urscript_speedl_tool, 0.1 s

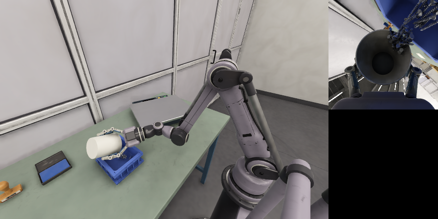R -248 406 369, -94 13 -31, 31 65 -69, 81. Camera 548, 0 53 85, 100 0 0

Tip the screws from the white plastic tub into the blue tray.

speedl(in_tool([0.001, -0.020, -0.014, 0.16, -0.18, 0.23]), a=5)
rq_move(83)
